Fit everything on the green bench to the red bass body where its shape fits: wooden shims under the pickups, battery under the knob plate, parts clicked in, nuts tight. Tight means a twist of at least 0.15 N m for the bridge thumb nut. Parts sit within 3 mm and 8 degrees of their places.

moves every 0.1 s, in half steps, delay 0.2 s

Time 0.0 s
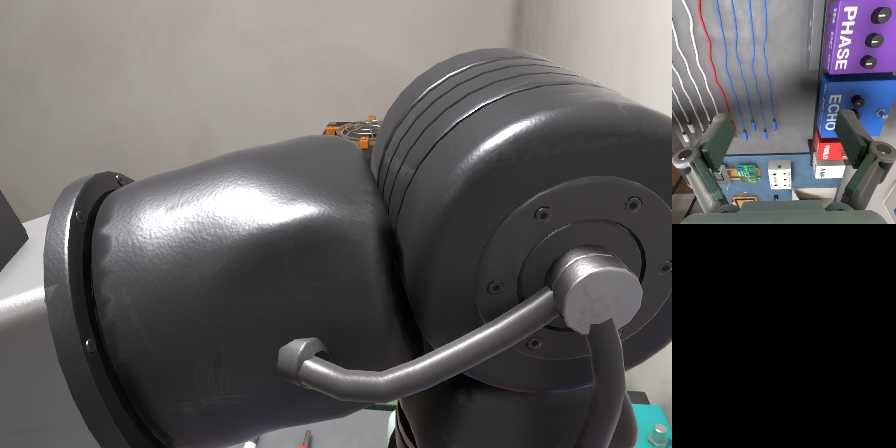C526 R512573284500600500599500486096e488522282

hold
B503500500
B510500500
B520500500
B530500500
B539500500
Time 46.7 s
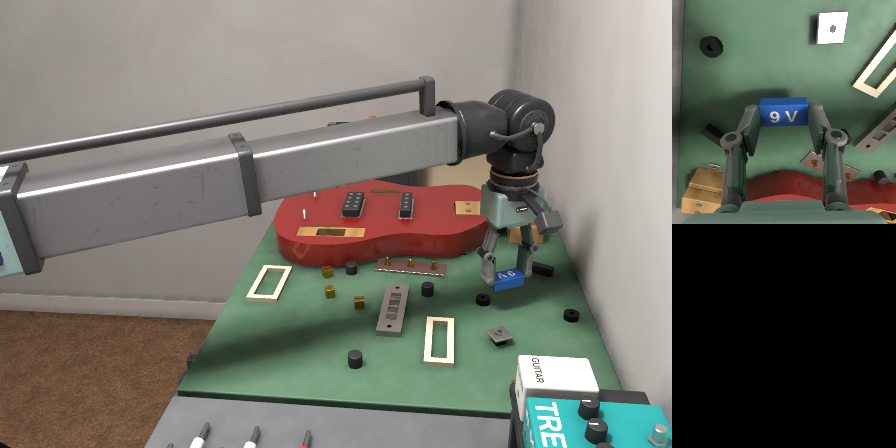C526 R556613440500600500407500464047e532557432

R458482529500448500500
R458484529500448500500
R458486529499448502500
R460488530499448502500
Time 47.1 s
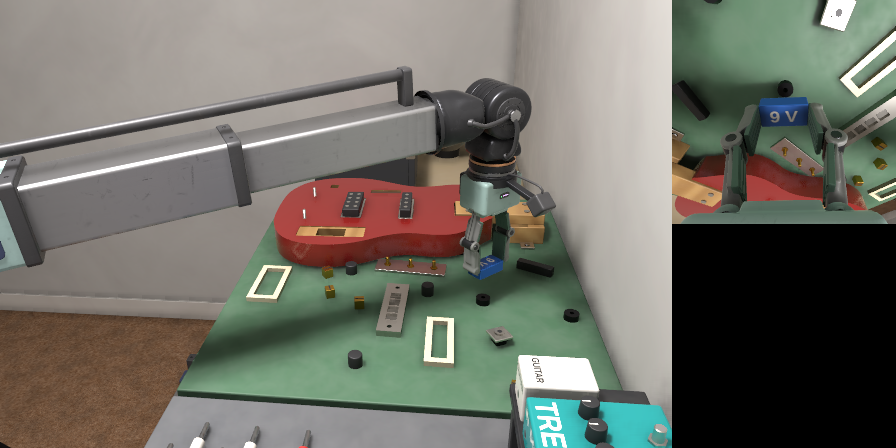C526 R549610445501600500421501439047e525555436

R460488530500448500500
R460488530500448500500
R458488529500448500500
R458488529500448500500
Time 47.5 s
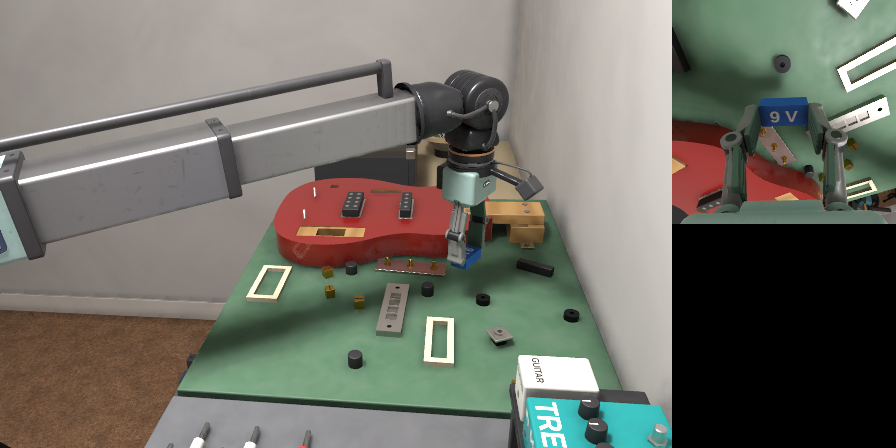C526 R543608450500600500442500419047e519553440

R458490529500448500500
R457490531500448500500
R459490532500448500500
R459490532500448500500
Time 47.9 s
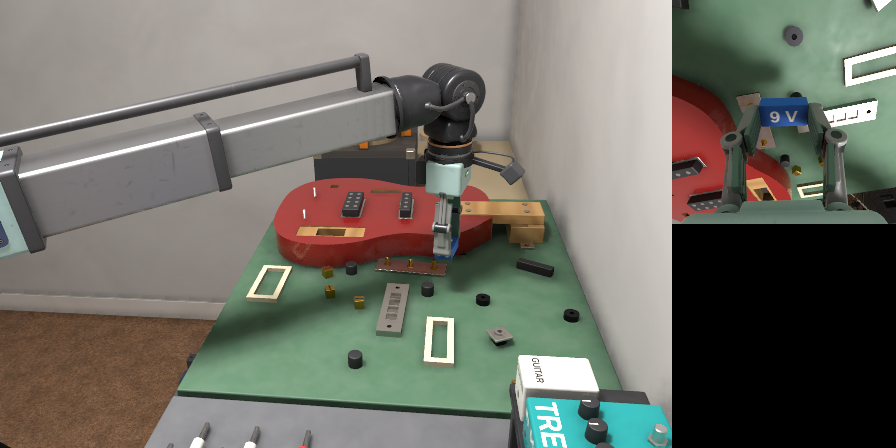C526 R536607454500600500468500405047e513552444

R458490529500448500500
R458492529500448500500
R457492531500448500500
R457494531500448500500
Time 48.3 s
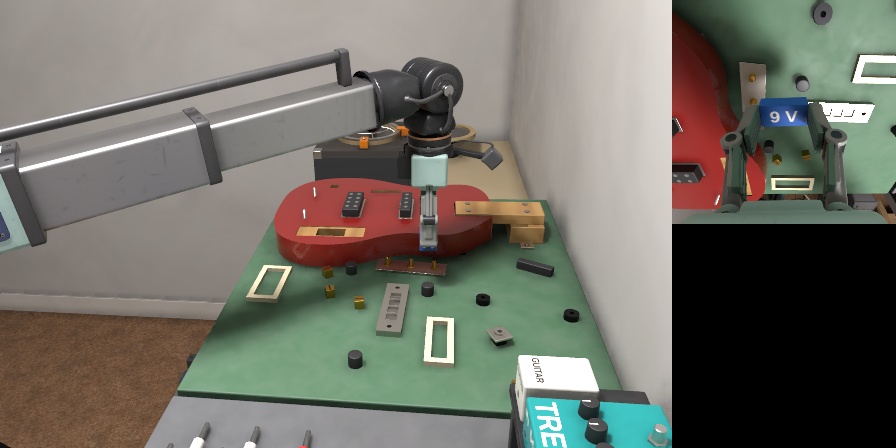C526 R529605459501600500496500400047e506550448

R458494529499448502500
R457494531499448502500
R457494531500448500500
R457496531500448500500
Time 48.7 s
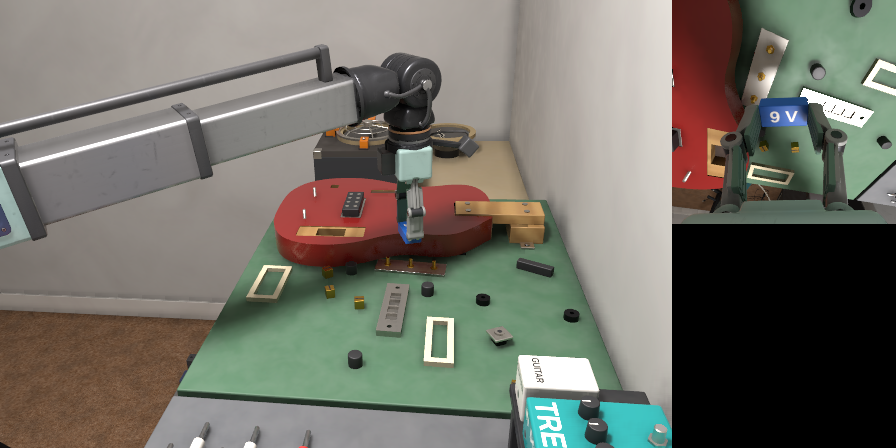C526 R522604464500600500525500403047e500550453

R458496529500448500500
R457496531500448500500
R457496531500448500500
R457496531500448500500
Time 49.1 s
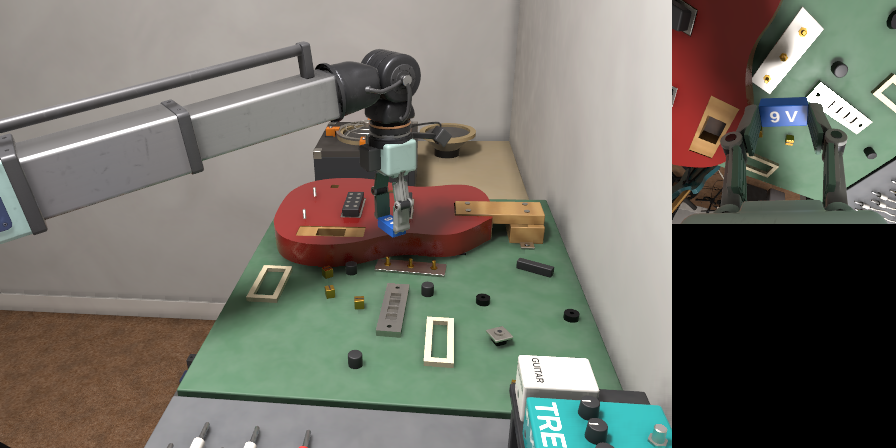C526 R516604469500600500551500414047e494549457

R457498531500448500500
R459498532500448500500
R458498529500448500500
R458500529500448500500
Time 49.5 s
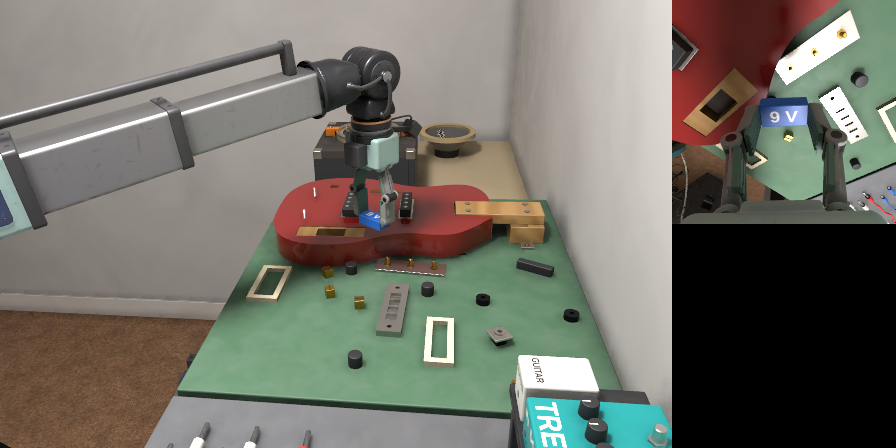C526 R509603474501600500574499432047e487549461

R457500531500448500500
R457502531500448500500
R456504532500448500500
R453506535499450502500
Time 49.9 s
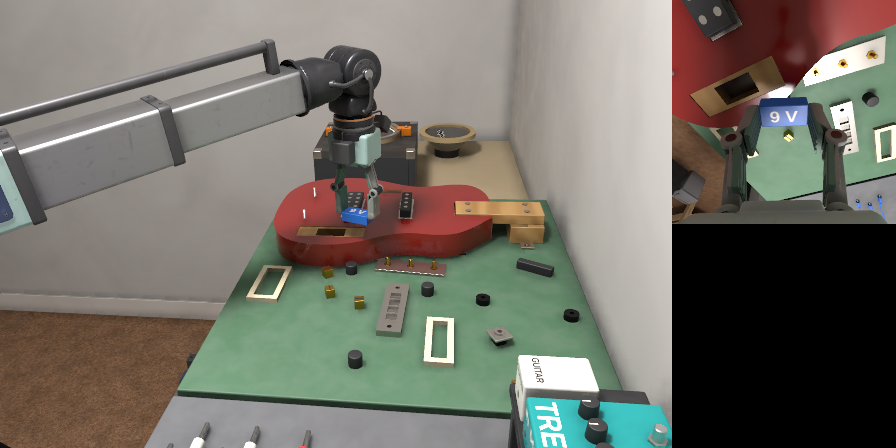C526 R502603479501600500590499456047e481549465

R448514535499456502500
R448522535500464500500
R460530528
R477532516502488501500
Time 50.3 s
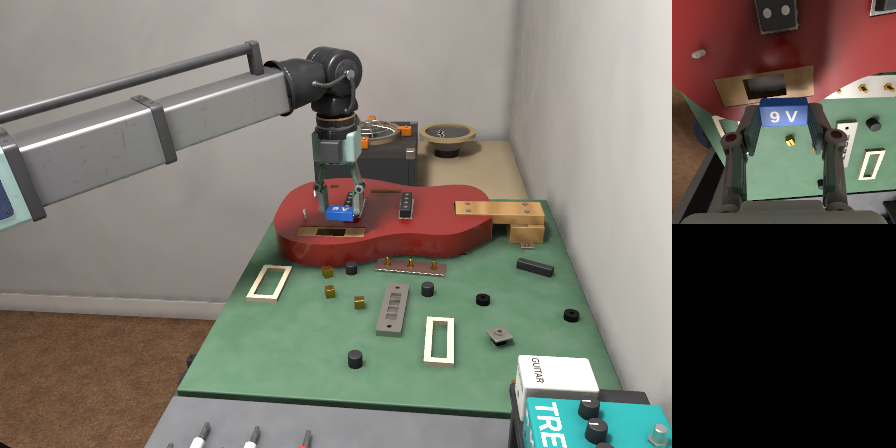C526 R494605484500600500598500480047e474550469

R490526507
R496518503
R499510502500500500500
hold
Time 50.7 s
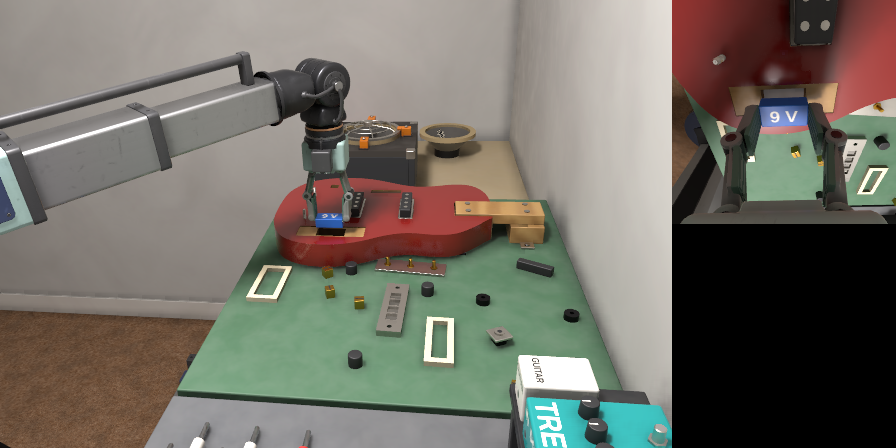C526 R491609486500600500599500486047e472554471

hold
hold
R500504500
R502510501
R502516501
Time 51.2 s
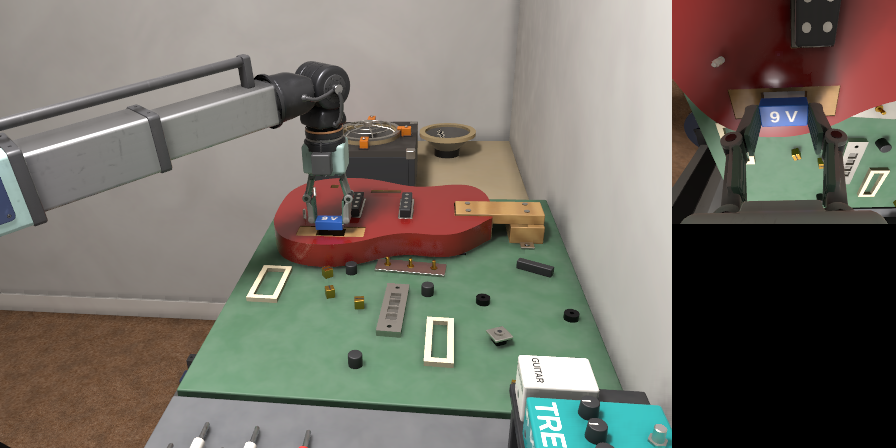C526 R491610486500600500599500486047e472555471

R502520501
R500520500
R500518500
R500514500
